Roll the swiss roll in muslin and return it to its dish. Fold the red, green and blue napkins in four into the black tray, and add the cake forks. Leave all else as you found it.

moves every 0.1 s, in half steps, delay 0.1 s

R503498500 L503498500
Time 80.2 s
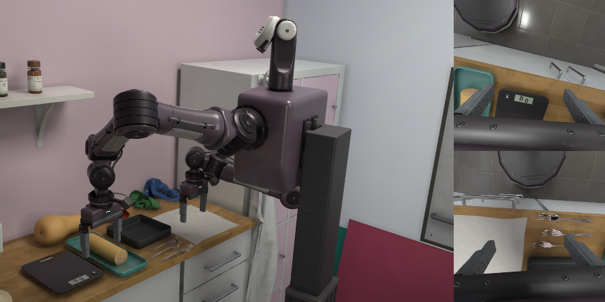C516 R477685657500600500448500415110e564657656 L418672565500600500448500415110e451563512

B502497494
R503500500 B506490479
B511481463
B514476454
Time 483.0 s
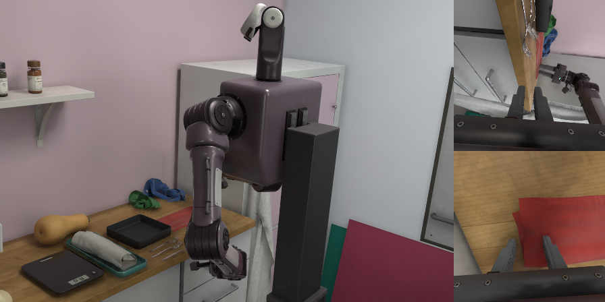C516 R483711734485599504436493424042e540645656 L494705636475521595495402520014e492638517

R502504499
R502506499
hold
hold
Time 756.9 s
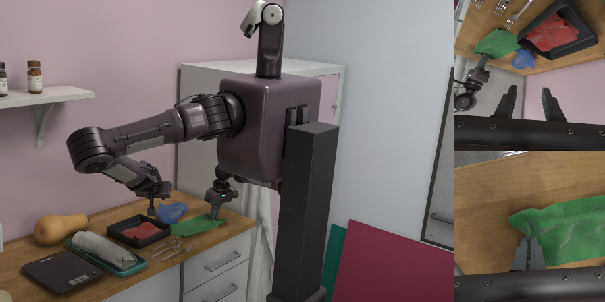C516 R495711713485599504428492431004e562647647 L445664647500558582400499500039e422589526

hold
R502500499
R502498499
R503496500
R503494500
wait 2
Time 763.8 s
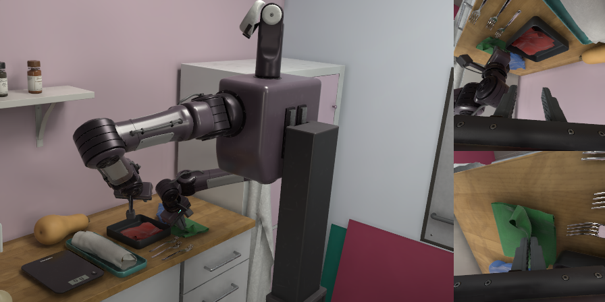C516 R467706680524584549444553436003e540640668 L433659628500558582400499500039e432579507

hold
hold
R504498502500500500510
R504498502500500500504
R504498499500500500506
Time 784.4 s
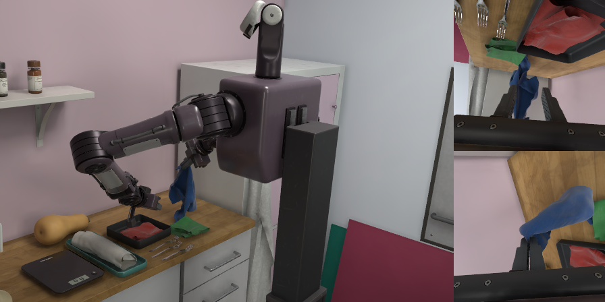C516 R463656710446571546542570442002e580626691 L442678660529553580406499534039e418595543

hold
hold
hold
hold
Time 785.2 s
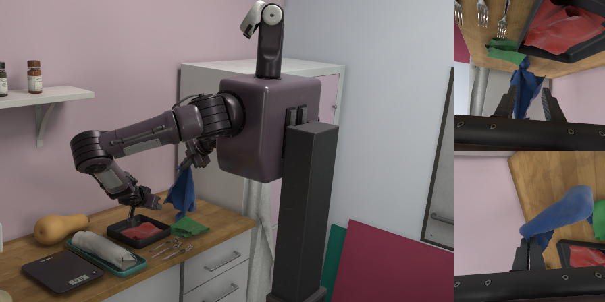C516 R462656710446571546542570442002e580626691 L442678660529553580406500535039e418595544

hold
hold
hold
hold
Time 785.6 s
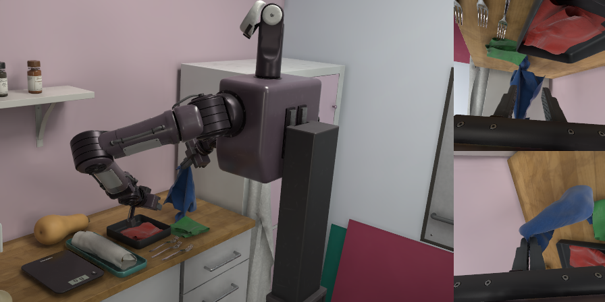C516 R462656710446571546542570442002e580626691 L442678660529553580406500535039e418595544

hold
hold
hold
hold
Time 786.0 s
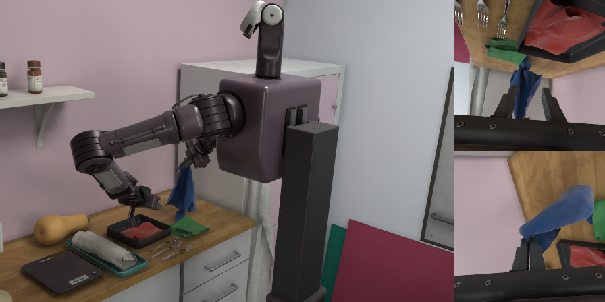C516 R462656710446571546542570442002e580626691 L442678660529553580406500535039e418595544

hold
hold
hold
hold
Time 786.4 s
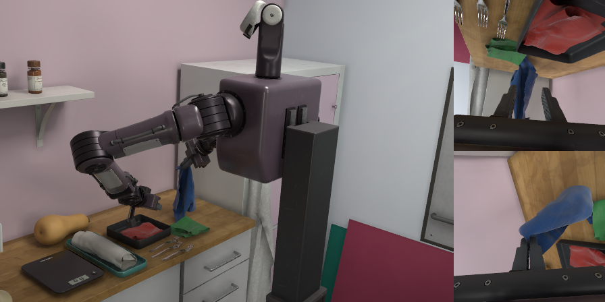C516 R462656710446571546542570442002e580626691 L442678660529553580406500535039e418595544

hold
hold
hold
hold
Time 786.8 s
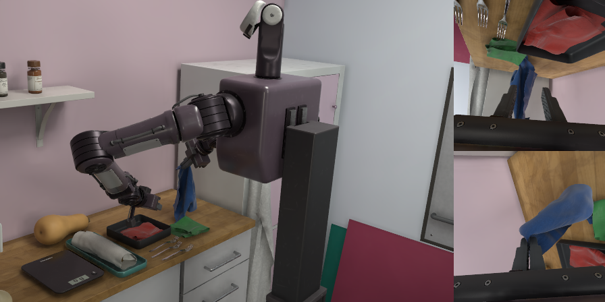C516 R462656710446571546542570442002e580626691 L442678660529553580406500535039e418595544

hold
hold
hold
hold
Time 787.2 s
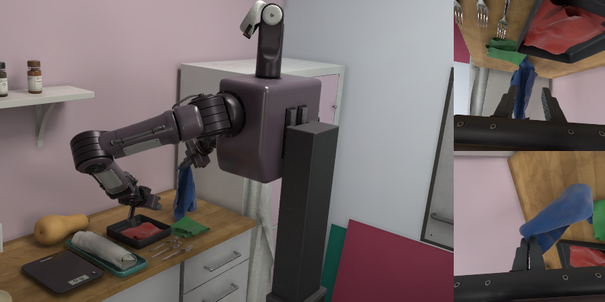C516 R462656710446571546542570442002e580626691 L442678660529553580406500535039e418595544

hold
hold
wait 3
R500496497 L503500500500498500500
L505502504
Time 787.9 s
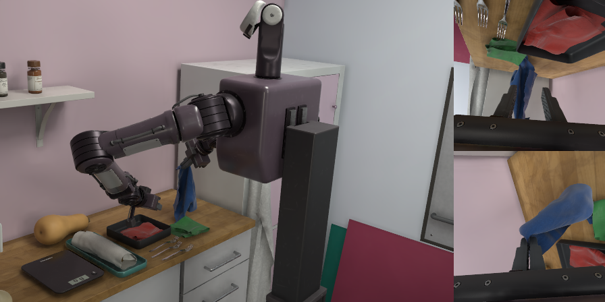C516 R462656710446571546542570442002e580626691 L442678660529553580406500535039e418595544

R502494496 L509504509500496500500
R501492494 L510506515498494501500
R500492493 L515508519498492501500e500508524
R500490493 L516510523498490501500
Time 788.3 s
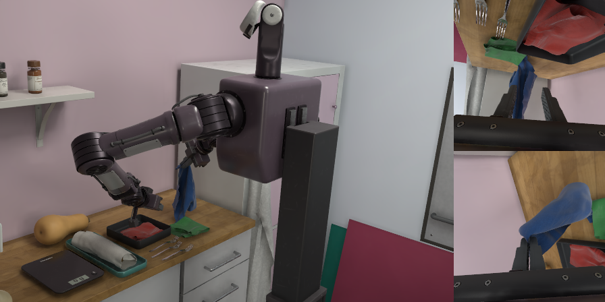C516 R462655709446570545541570442002e579627691 L443679663527553580405500532039e418597546

R500490493 L517512525498490501500
R501488492 L518514526498490501500
R500488490 L520514528498488501500
R499488491 L522514531498488501500
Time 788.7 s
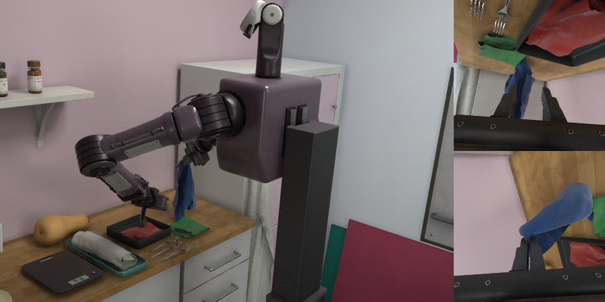C516 R462653708446570545542570442002e578629689 L447683669519555581403500523039e420602553

R499488491 L522514531498488501500
R500488493 L521514529498488501500
R500492493 L521514527497488500500
R500492493 L520514528499488498500
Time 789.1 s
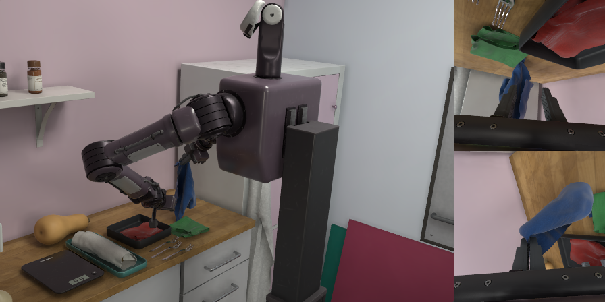C516 R461650706446571546542570442002e576631687 L452686676512556582401499515039e422607559

L517512525500490500500e512518535
R502496496 L516510523498490501500
L514508520498492501500
L513508515498494501500
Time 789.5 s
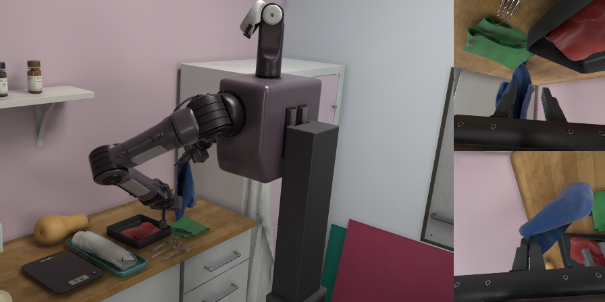C516 R461650705446571546542570442002e575632686 L455689682506557582400500507039e424610564

R500498497 L509504509500496500500
L503502505
L503500500500498500500
hold
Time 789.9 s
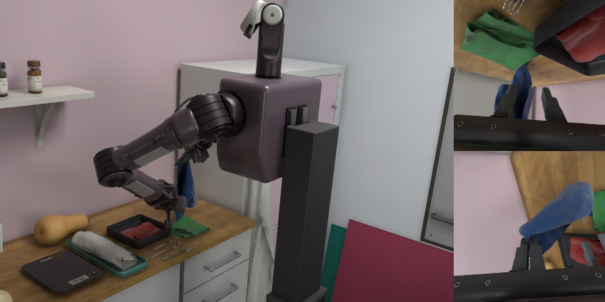C516 R461650705446571546542570442002e575632686 L457691685503557582400500504039e426612567

hold
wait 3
R500498497 L498498497
hold
hold
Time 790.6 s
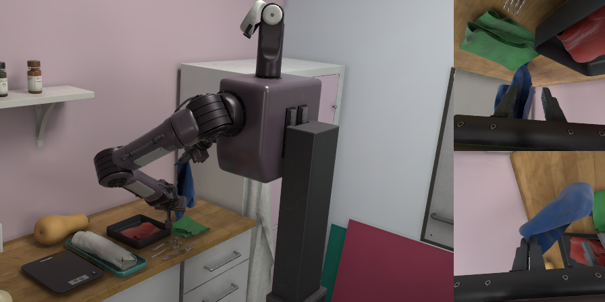C516 R461650705446570546542570442002e575632686 L457691684503558582400500503039e426613567

hold
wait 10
L501500502500500500497
L499502506500500500495
R500498497 L499504513
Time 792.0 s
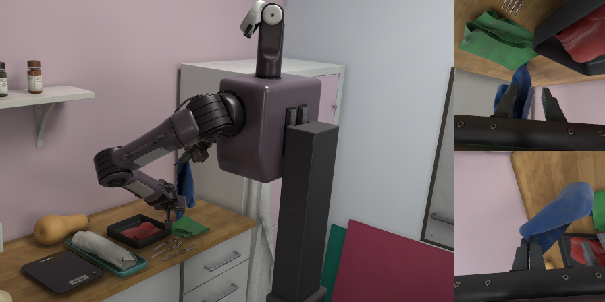C516 R461650705446571546542570442002e575632686 L456691685503558582400500503039e426613567

L498506518
L500508524
L498508526500500500494
L500508527
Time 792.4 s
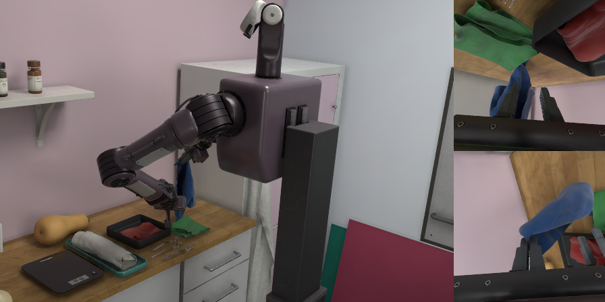C516 R461650705446571546542570442002e575632686 L456692689503558582400500504034e428614571

L498508528501500502497
L498506526
L498504521500500500500
L499502520
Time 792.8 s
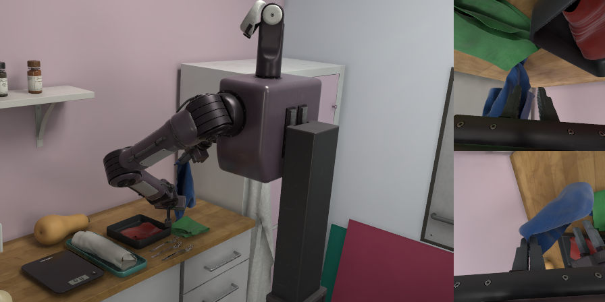C516 R461650705446571546542570442002e575632686 L455694696503557582400499504025e431616577

L503500518
L501500516e509498523
L501500519e510498525
L501500519e511500522
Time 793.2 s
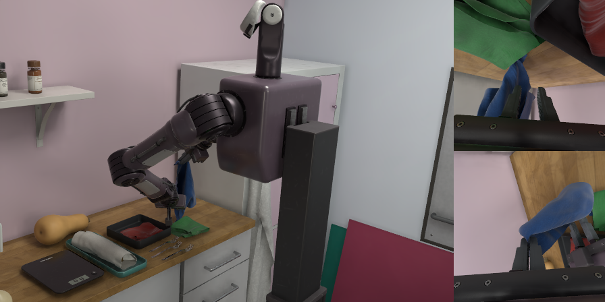C516 R461650705446571546542570442002e575632686 L455695700503558582400500504025e433616581

L503502515
L501500512
L502500510
L500500507
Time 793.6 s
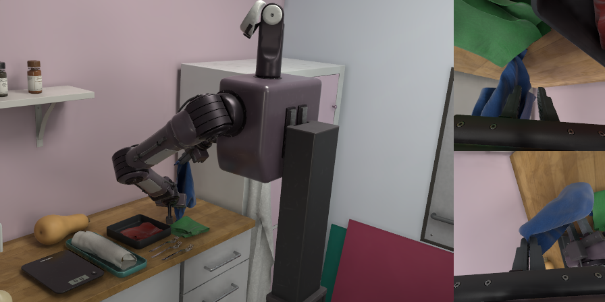C516 R461650705446571546542570442002e575632686 L456696705503557582400500504025e435616585

L502498503
L500498500
hold
hold
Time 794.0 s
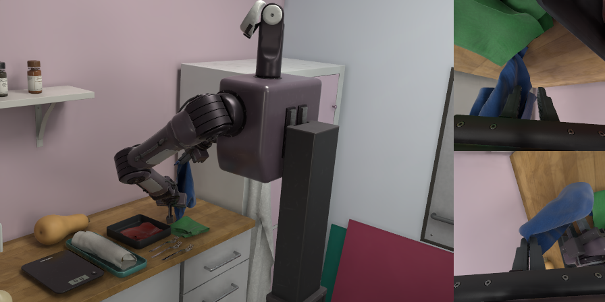C516 R461650705446571545542570442002e575632686 L456696706503557582400500504025e436617586

hold
L500498497500500500494
hold
hold
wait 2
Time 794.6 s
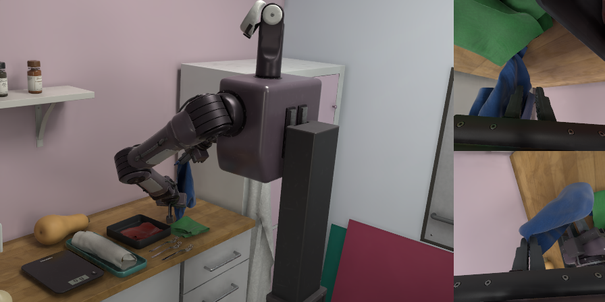C516 R461650705446571545542570442002e575632686 L456696706503558582400500504019e436617586

hold
L500498497500500500494
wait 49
L499498496500500500495
hold
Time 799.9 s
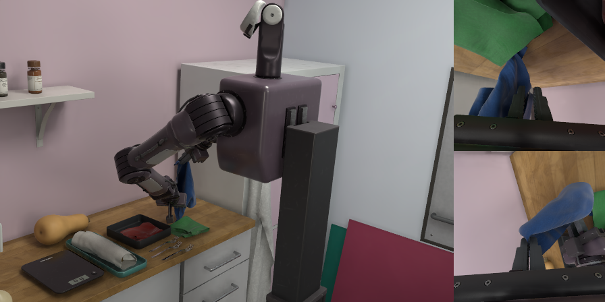C516 R461650705446571545542570442002e575632686 L456696706503558582400500504013e436617586

L500498497
L500498497501500502504
hold
L502498496
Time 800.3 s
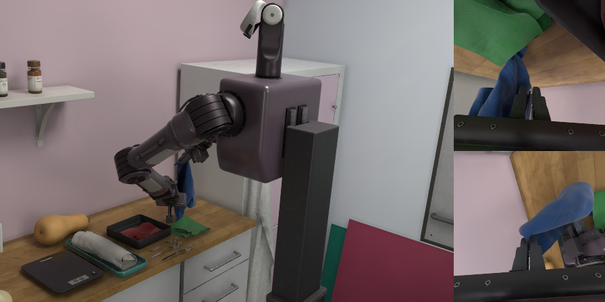C516 R461650705446571546542570442002e575632686 L455696706503558582400499504006e436617586

hold
L500498497502500499497
hold
L500498497500500500500
